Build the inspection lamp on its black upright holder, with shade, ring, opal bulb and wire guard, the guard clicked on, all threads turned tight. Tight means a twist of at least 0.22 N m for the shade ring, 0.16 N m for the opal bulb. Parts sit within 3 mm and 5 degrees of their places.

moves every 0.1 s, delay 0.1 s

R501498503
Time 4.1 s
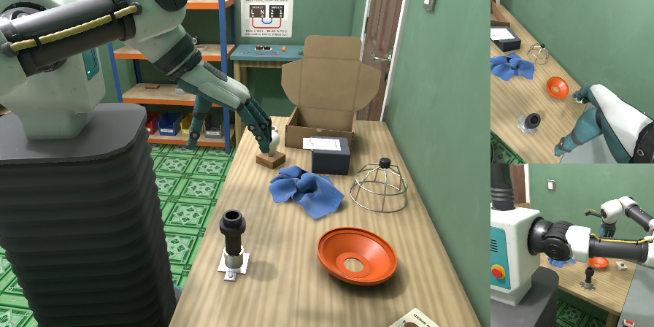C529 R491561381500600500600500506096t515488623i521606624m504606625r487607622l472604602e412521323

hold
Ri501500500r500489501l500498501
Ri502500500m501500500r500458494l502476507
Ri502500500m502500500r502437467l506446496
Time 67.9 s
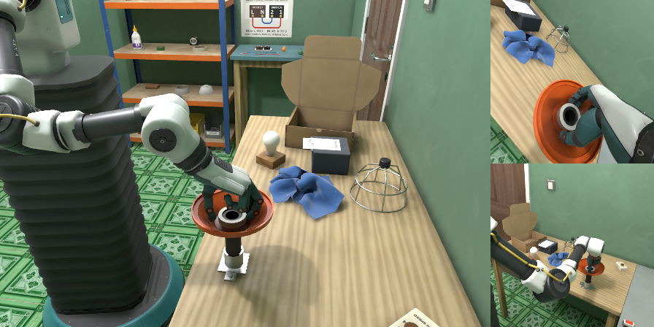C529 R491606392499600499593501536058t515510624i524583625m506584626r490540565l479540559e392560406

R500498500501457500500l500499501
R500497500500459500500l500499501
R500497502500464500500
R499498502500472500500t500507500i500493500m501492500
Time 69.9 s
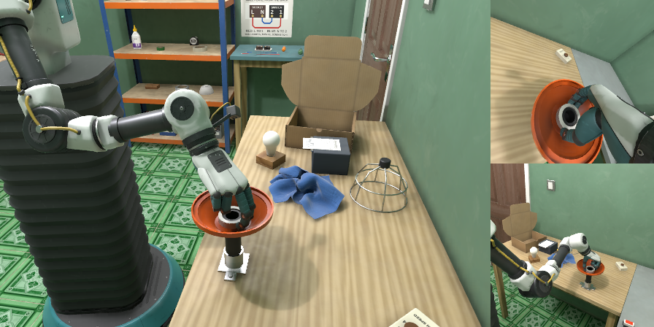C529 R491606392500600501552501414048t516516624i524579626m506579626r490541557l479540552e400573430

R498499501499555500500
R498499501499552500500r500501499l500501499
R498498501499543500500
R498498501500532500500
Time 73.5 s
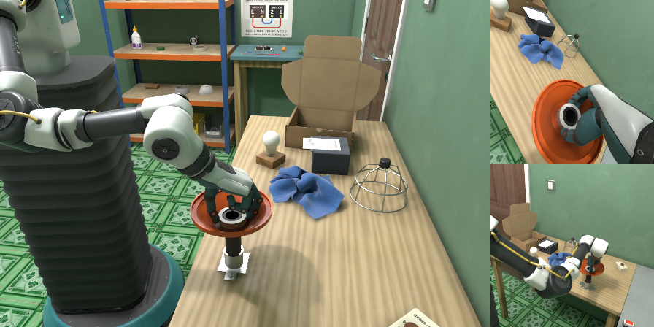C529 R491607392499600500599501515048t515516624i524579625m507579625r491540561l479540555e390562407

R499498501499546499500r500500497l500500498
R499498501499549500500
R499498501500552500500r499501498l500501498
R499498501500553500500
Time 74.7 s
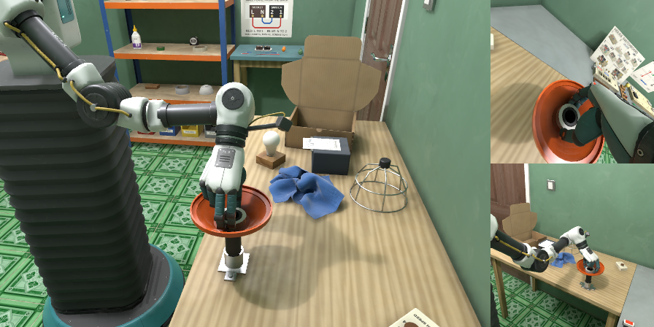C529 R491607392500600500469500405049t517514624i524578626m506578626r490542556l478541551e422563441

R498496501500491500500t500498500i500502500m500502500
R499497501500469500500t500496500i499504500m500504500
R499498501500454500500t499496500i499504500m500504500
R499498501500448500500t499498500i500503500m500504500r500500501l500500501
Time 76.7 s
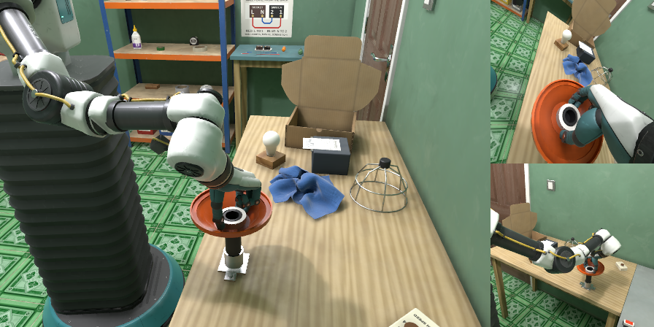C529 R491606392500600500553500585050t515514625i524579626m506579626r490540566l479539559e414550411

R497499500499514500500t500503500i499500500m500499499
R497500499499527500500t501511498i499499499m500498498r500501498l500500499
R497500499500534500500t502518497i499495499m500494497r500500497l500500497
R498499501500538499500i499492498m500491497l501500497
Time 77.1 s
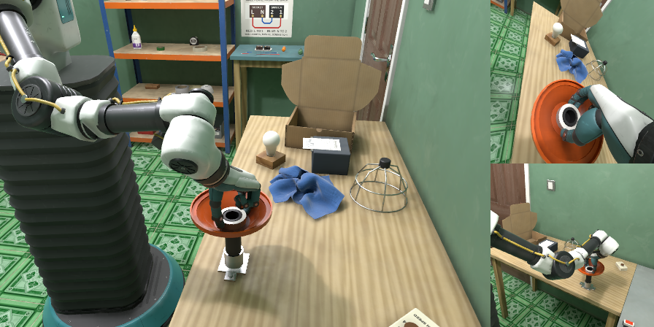C529 R491607392499600500576501565049t514516624i524580626m506580626r490540564l479539558e403556408

R499499502500542499500t502517497i499489498m499488497r500500497
R499498502500543499500r500500497l501501498
R499498502500545499500l500500498
R499498502500545499500m500489498r500500497l500500498
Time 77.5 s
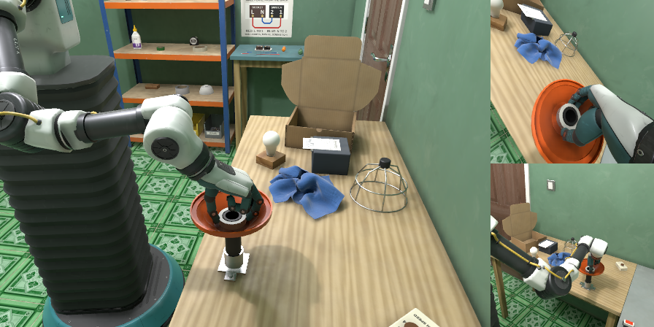C529 R491607392500600500600500502048t515516624i524579625m506579625r491540560l479540554e390563408

R499498502500547499500l500500498
R499498501500550500500r500501497l500501498
R499498501499552500500
R499498501499554500500
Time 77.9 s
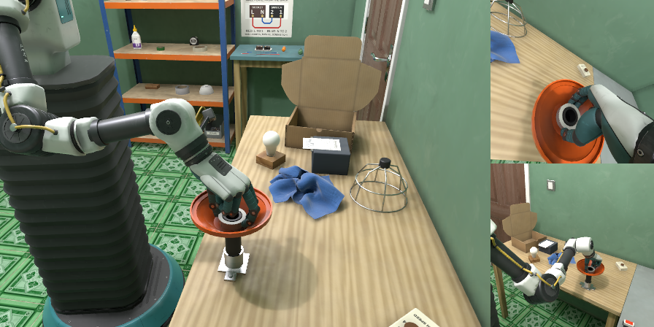C529 R491607392500600500577501436048t515516624i524579625m506579625r491541557l479541552e393572421

R499498501499554500500r499501499l500501499
R499498501499554500500
R499498501499554500500
R498498501499553500500r500501499
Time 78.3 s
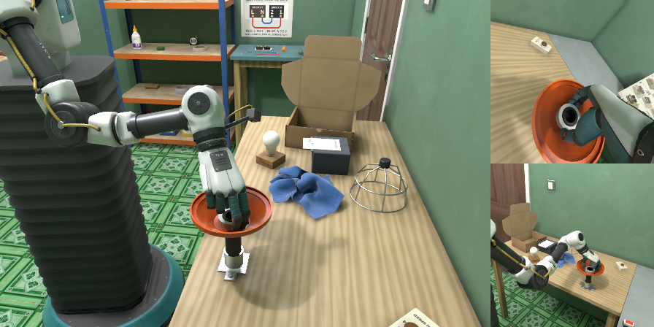C529 R491607392500600501509501400048t512516624i525578625m506578625r490542557l478542551e409571436

R498498501499545500500
R499497501499534500500t509518498r500502499
R499497501500521500500t512518498i497491499
Rt514518498
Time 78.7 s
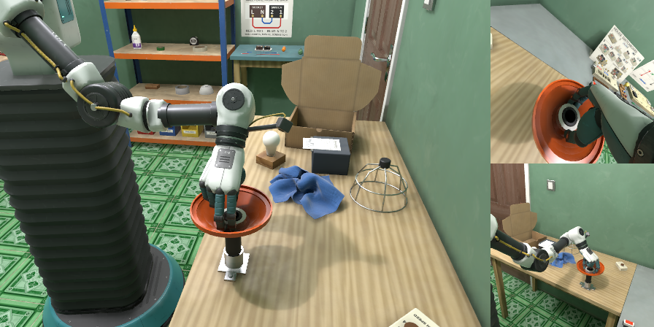C529 R491607392500600500469500405047t508516624i525578625m507578625r490543556l478542551e422563441

hold
R499497501499501500500t515518497
hold
hold
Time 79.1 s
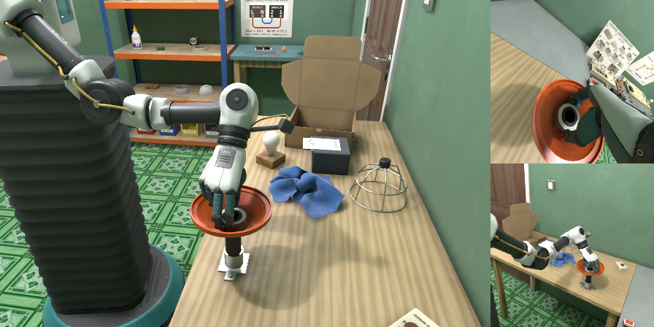C529 R491607392500600500468499405047t510516624i525578625m507578625r490543556l478542551e422563442

R499498501500513499500
R499497501500523499500
R500497501500519500500
hold
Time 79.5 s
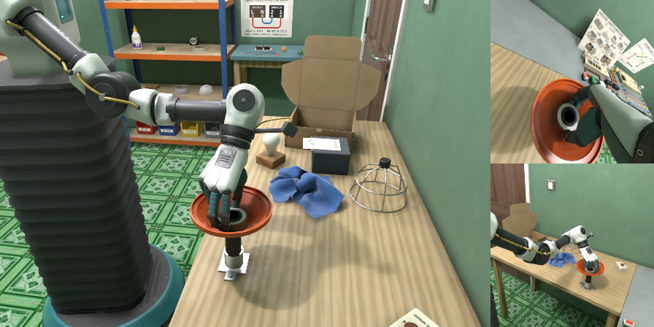C529 R490607392499600500450500413046t509516624i524578625m506576625r490543556l478542551e427558443

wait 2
Rt512513499i498492499m499495499
R502496499t504505500i499497500m500498500
R502495499t500499500i500501500m500501500
R502493500t501497500i500503500m501503500
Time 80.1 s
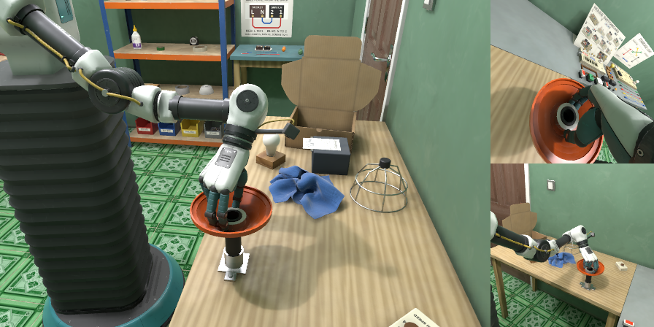C529 R490607392499600500449500414047t507515623i524579625m506576625r490543556l478542551e428557443

R501489500t502495500i500505500m500505500
R500484501t505487500i500513500m500515499r500498503l500499502
R499479501t506489500i500509500m500514499r500496505l501498506
R498475502t505493501m500508500r500499505l500499504
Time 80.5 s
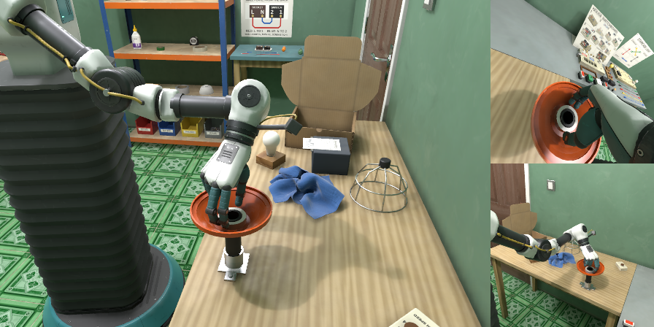C529 R491603392500600500448500414067t510506624i524589626m506587625r490542558l478541553e428556442

R498471501t503499501r500499503
R498472501r500500502l500500502
R499481501m500499500r500500502
Rr500500502
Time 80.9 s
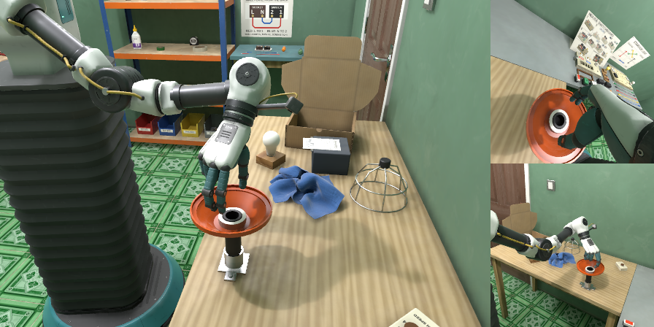C529 R491592392500600500448500414074t514502625i524590625m506591625r490540562l478540557e429555441

Rr500500502l500500502
Rr500500502
Rr500500502
Rl501499501
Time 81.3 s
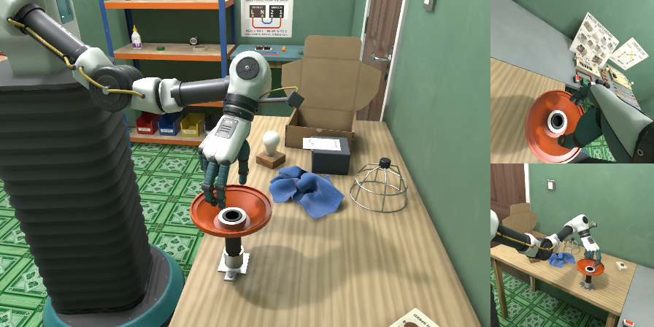C529 R491592392500600500448500414073t514502625i524590625m506591625r490540565l478540559e429555441

R501498505501496500500t501499500i500501500m500501500
R506497513502489500500
R511496524504481501500i500501500
R515496534505473502500
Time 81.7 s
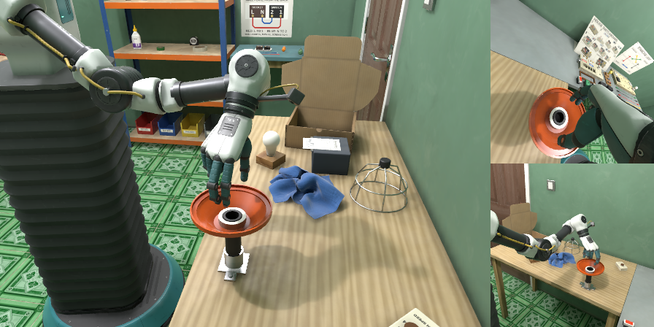C529 R494591397499600503461502408075t515502625i524591625m506592625r490540566l479539560e428557443

R516496538505468502500
R515497540505466502500
R514498540505466502500
R513499539504467502500
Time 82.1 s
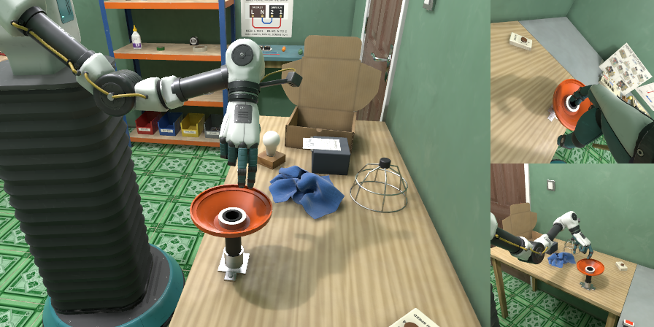C529 R501591413493599508508509401075t515502625i524591625m506592625r490540566l479539560e426562451

R513501539504467502500
R513502540504466501500
R512503540504466501500
R511504540504466501500
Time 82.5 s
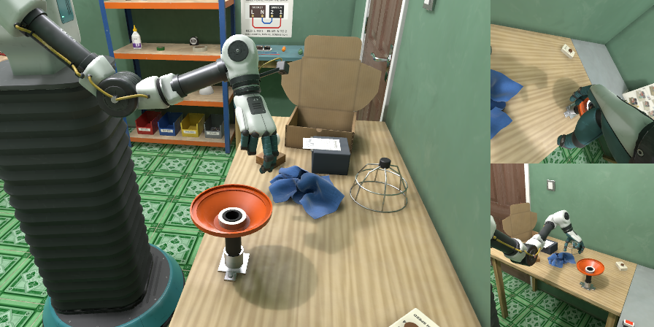C529 R506592429486599509553515416075t515502625i524591625m506592625r490540566l479539560e424565458

R511503542504466500500
R511502542504467500500
R510501542504467499500
R510501543504466499500
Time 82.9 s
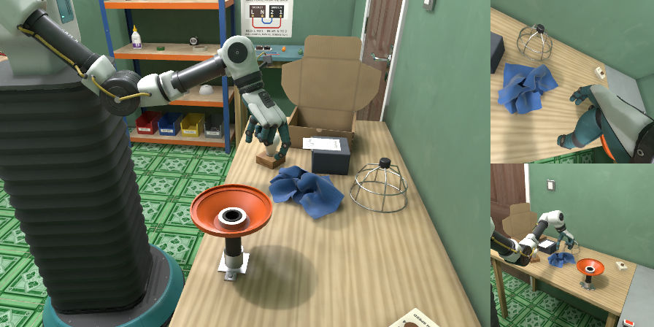C529 R511594447482598506586519453075t515502625i524591625m506592625r490540566l479539560e423565465

R509500542504467498500
R509498543504467497500
R507498544504466497500
R506499543504466497500
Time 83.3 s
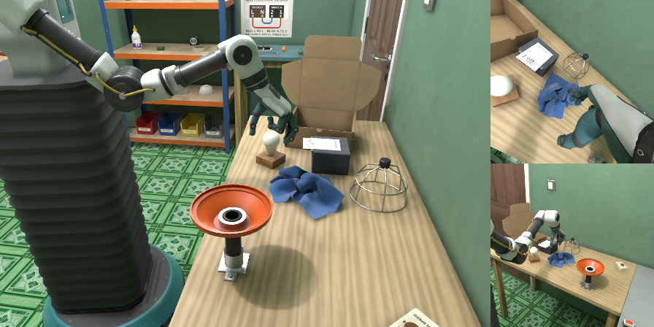C529 R516594464483598503598517500075t515502625i524591625m506592625r490540566l479539560e424564470

R505501542504467496500
R505502542503467496500
R504505541502467495500
R502509542502467495500
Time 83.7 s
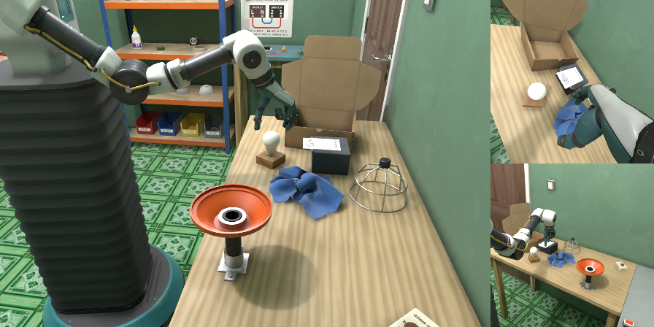C529 R519597484488599499585510552075t515502625i524591625m506592625r490540566l479539560e427560474

R500513542502467494500
R499515543502467494500
R497515539502470494500
R496513531502477494500
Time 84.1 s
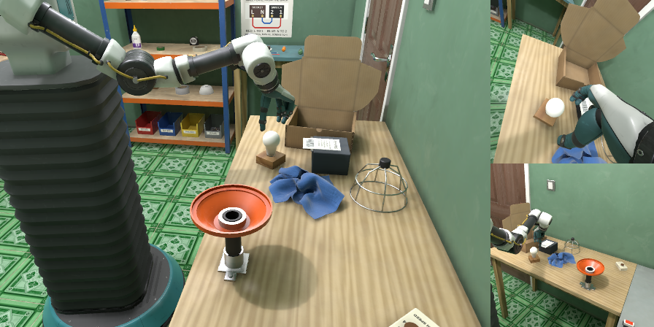C529 R519603499496600498558504581075t515502625i524591625m506592625r490540566l479539560e430555478

R496508520502485496500
R498503510501492498500
R499499503
R499499501
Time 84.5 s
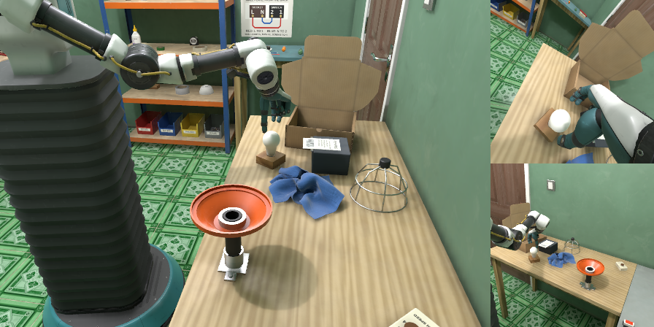C529 R519605504500600500545500589075t515502625i524591625m506592625r490540566l479539560e431553480

hold
hold
hold
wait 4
R501510501
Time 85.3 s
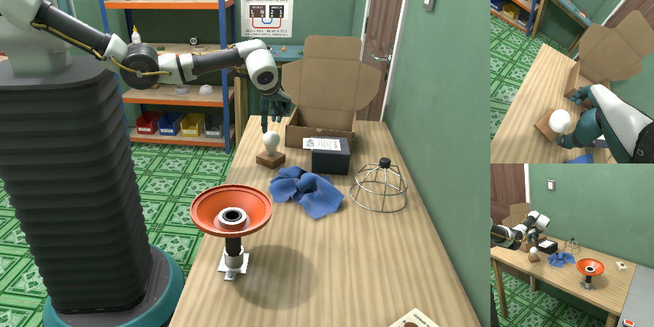C529 R519605504500600500546500589075t515502625i524591625m506592625r490540566l479539560e431553480

R502521502
R501526502
R500522501
R499517501
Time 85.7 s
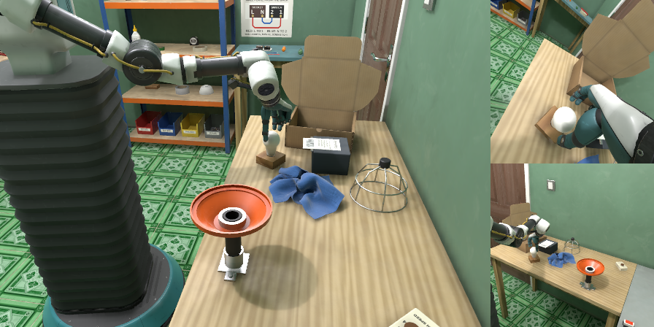C529 R519615504499600500546501589075t515502625i524591625m506592625r490540566l479539560e434550479

R498510501
R498503501
R498500501
hold
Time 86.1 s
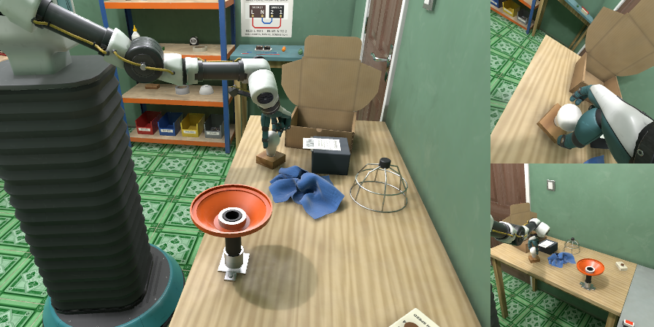C529 R519618504500600500546500589075t515502625i524591625m506592625r490540566l479539560e435549479

hold
Rt500504500i500495500m500495500
hold
Ri500495500m500495500
Rt500504500i500495500m500495500
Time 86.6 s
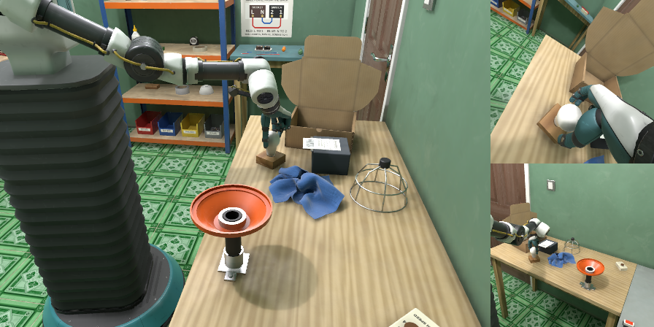C529 R519618504500600500546500589067t515505625i524587625m506588625r490540566l479539560e435549479

Ri500495500m500495500
Rt500504500i500495500m500495500
Rt500504500i500495500m500495500
Ri500495500m500495500
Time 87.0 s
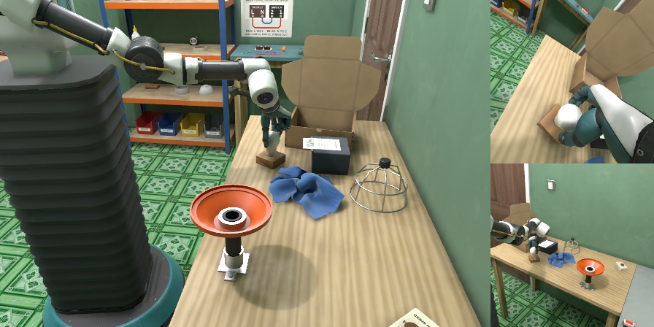C529 R519618504500600500546500589057t515509625i524581625m506582625r490540566l479539560e435549479

Rt500504500i500495500m500495500
Rt500504500i500495500m500495500
Rt500499500i499500500m500495500
Rt500505500i500498500m500498500l500500499
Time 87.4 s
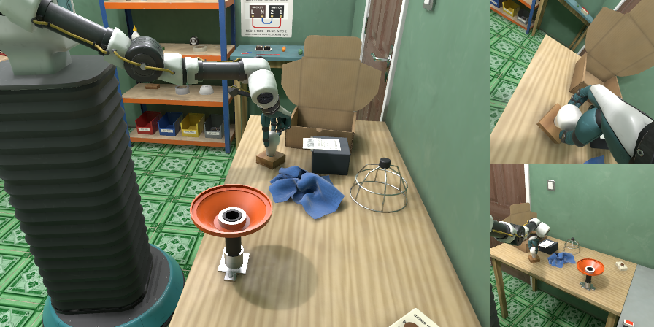C529 R519618504500600500546500589051t515510625i524576625m506576626r490540566l479539560e435549479

Rt500512499i500496500m500497499r500500497l500500498
Rt501519498i500492499m500495498l501500497
Rt501516498m500493498r500500497
R499495501t501517498i499490499m500490498r500500497l501501497
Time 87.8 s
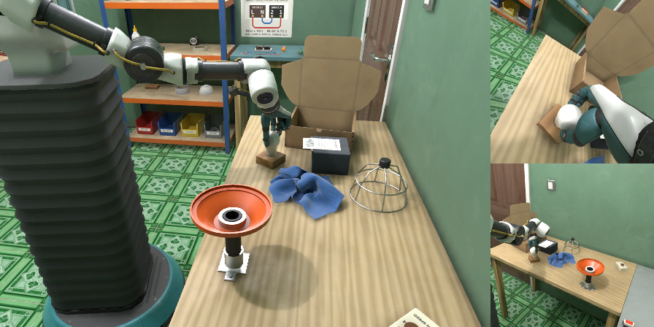C529 R519618504500600500546500589049t515513625i524576626m506577625r490540563l479539557e435549479

R499491501i499490498r500500497
R498485501r500500497l500500498
R498479501r500500497l500500498
R499473501
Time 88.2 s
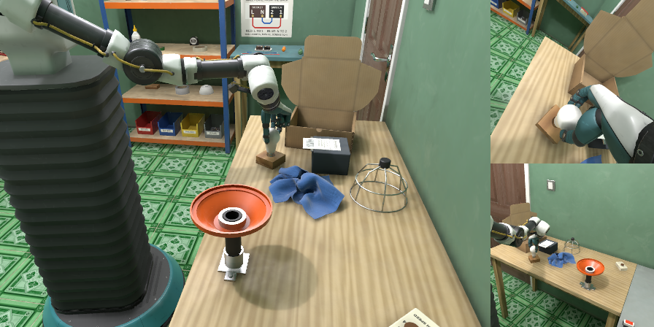C529 R519613504500600500546500589048t515512625i524575625m506576625r490540559l479539554e433551479

R499470501r500501498l500501498
R499468501
R499470501
R499480500r499501499l500501499
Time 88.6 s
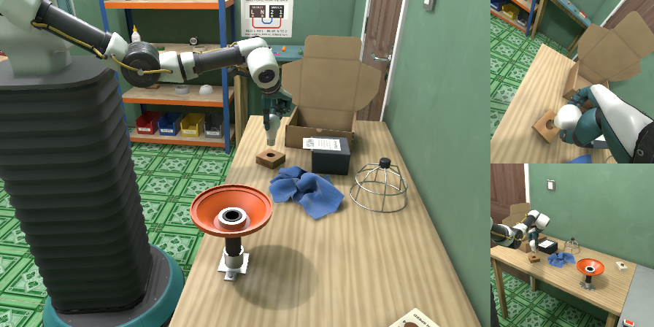C529 R519601505500600500546500589048t515512625i524575625m506576625r491541557l479540552e432552480

hold
hold
Rt502518498r500501499l500501499
R499497499
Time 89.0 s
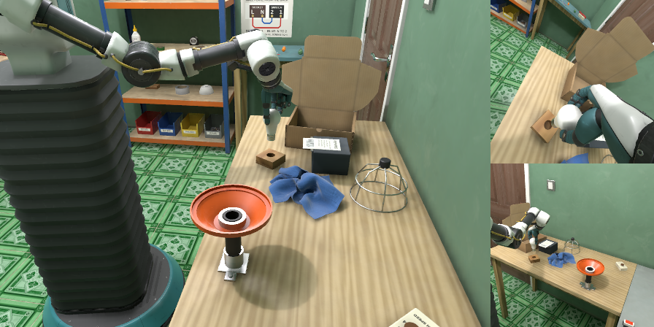C529 R519600504500600500546500589048t516512625i524575625m506576625r490542556l478542551e432552480

R498494488501500500500
R497491474501499501500
R496488459501498502500
R494485449501498502500
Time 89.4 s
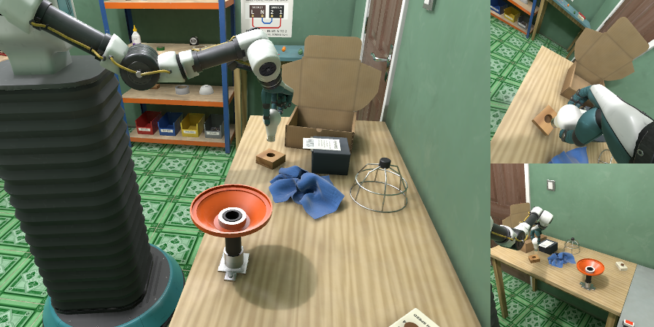C529 R519597494499600501545500590048t516512625i524575625m506576625r490542556l478542551e433553474

R491484444501498502500
R489485444500497502500
R488485444
R488486445499498501500
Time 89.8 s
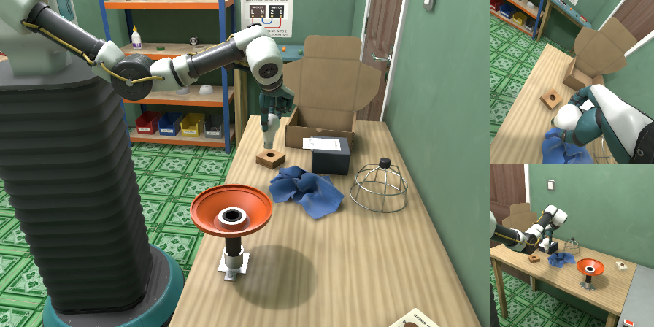C529 R514591467497600501541500591048t516512625i524575625m506575625r490542556l478542551e432555458

R487485444499498501500
R487483444
R487480446500499500500
R486478446
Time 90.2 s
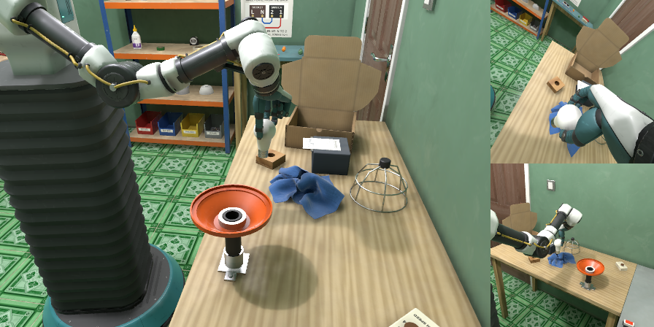C529 R509584444496600501540501592048t516512625i524575625m506575625r490542556l478542551e430554441

R485476447500499499500
R484476448
R483478448500499499500
R482482448500499499500
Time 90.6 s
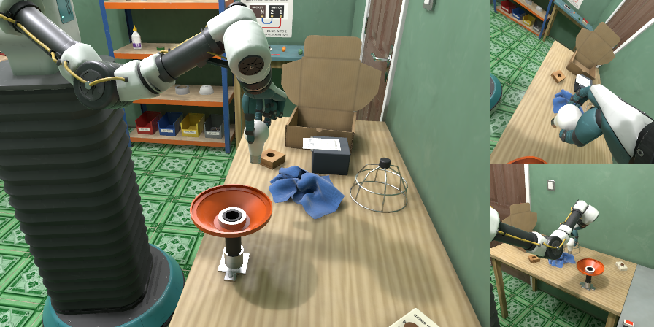C529 R503576424498600501539500592048t516512625i524575625m506575625r490542556l478542551e426548425

R480488447500500499500
R478495447500500498500
R477504448499501498500
R478510450498502499500
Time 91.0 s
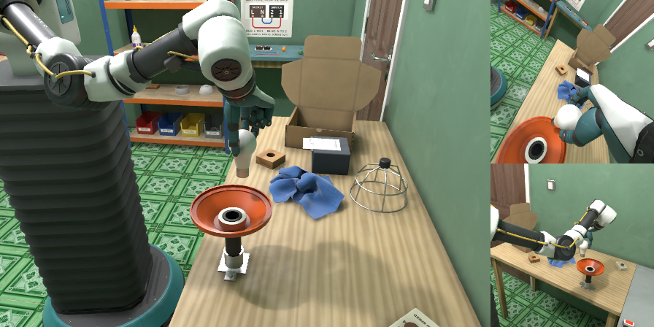C529 R494575398500600500539500592048t516512625i524575625m506575625r490542556l478542551e419543411

R485517468
R493521487
R498516499
R499507502
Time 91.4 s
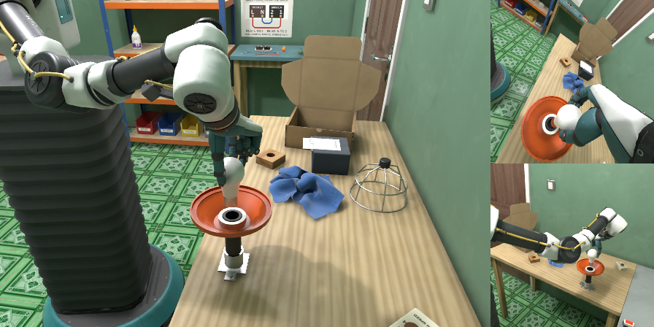C529 R491582392500600500540500592048t516512625i524575625m506575625r490542556l478542551e417543408

hold
R498499501
R498498500500500499500
hold
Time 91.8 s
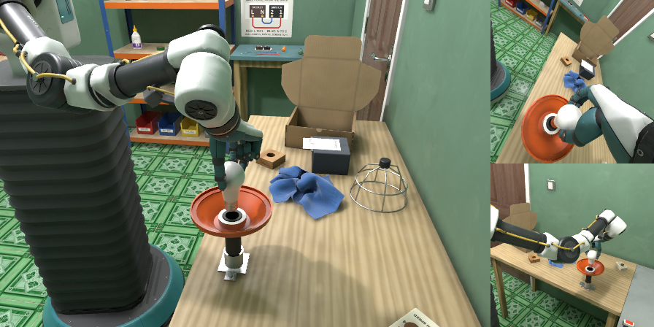C529 R491583392501600499540500592048t516512625i524575625m506575625r490542556l478542551e417543408

hold
hold
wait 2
R498497503
hold
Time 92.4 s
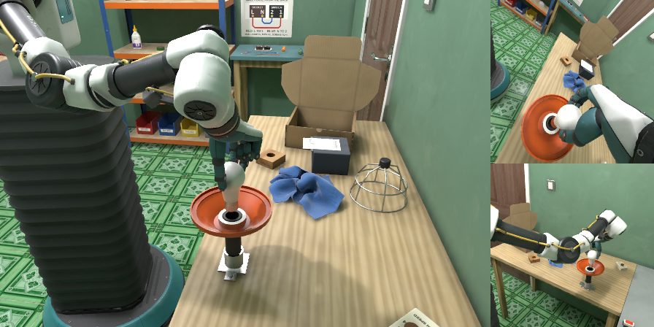C529 R492583392501600500540500592048t516512625i524575625m506575625r490542556l478542551e416543408

hold
hold
R498503501t501519497i498490498r500501500
R498508501
R498510501499500500500
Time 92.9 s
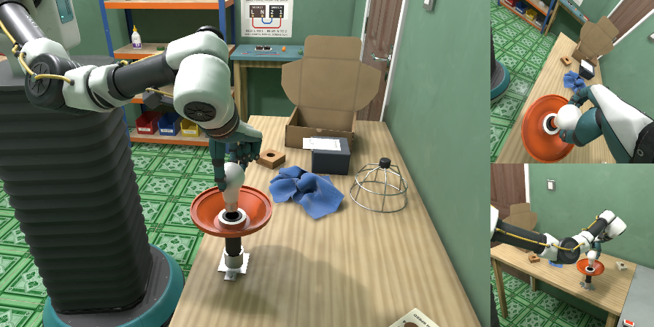C529 R491585392501600499540500592048t516512625i524575625m506575625r490543556l478542551e416544408

R499509501
R499508502
R498506502
R498505501
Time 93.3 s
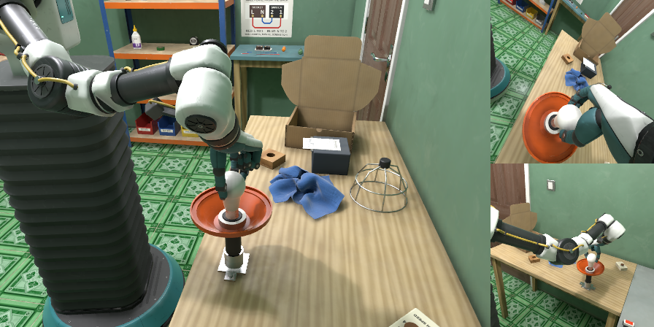C529 R491589392501600499540501592048t516512625i523575625m506575625r490543556l478542551e416545409

R498503500500503499500
R499500500500517499500
R498499500499532500500
R498499500500540500500
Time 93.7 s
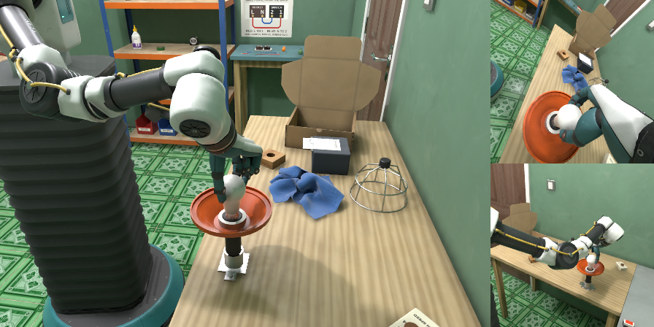C529 R492590392501600498559501580048t516513624i523576625m506576625r490543556l478542551e408549406

R498499500500542500500
R499499500500544500500
R499499501500544499500m501490497
R499499501500545499500
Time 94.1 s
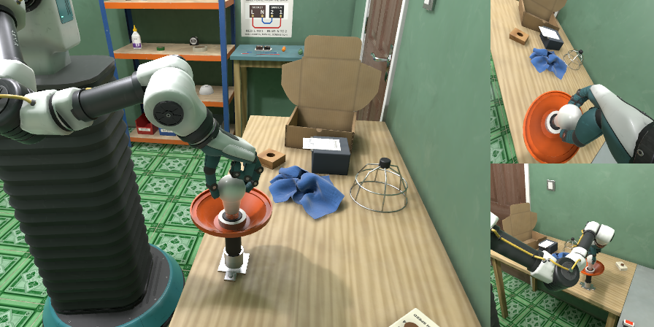C529 R492590392500600498595501531048t515513624i524576625m506576626r490543556l478542551e393555401

R499499500500546500500
R499499500500549500500
R498499500500553500500
R498499500499555500500
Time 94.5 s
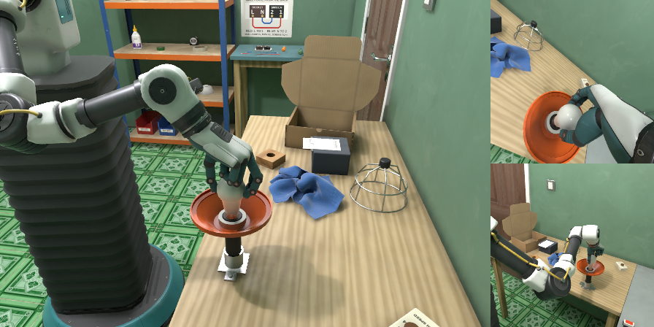C529 R492591391499600500589501454048t516513624i524576625m507576625r490543556l478542551e392564410

R498499500499555500500
R498499501499556500500
R498499501500556500500
R498499501500555501500
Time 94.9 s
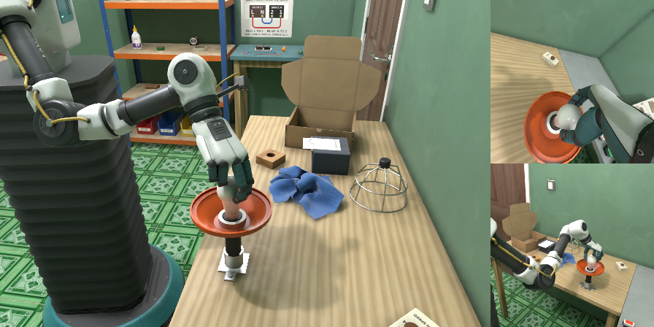C529 R491591391499600501539501408048t516513624i524576625m507576625r490543556l478542551e407569430

R498498501499549501500
R498498501499529501500
hold
hold
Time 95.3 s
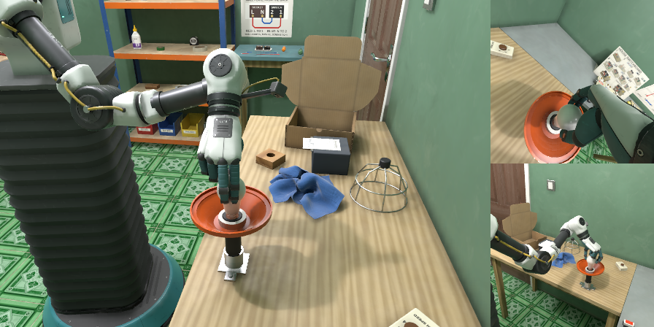C529 R491591391499600501494500400048t516513624i524576625m507576625r490543556l478542551e418565437

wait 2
Rt501513499i499493500m500494499
Rt500503500i500498500m500498500
Rt500498500i500501500m500501500
Rt500497500i500503500m500503500
